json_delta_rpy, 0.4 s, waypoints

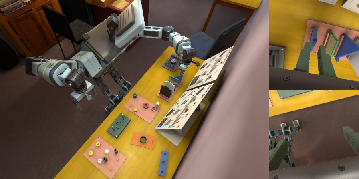R 317 -467 333, 0 0 -100, 0 -100 0, 110. L 634 212 136, 0 -1 -100, 1 -100 1, 16. Base. Camera 811 -670 1112, -34 45 -83, 81 58 -1

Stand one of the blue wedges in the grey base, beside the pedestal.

{"left": {"position": {"x": -0.1, "y": 0.5, "z": -43.3}, "rotation": {"roll": 0.3, "pitch": -0.4, "yaw": -0.5}}, "base": {"forward": -0.1, "left": 0.0, "turn_left": 0.0}}
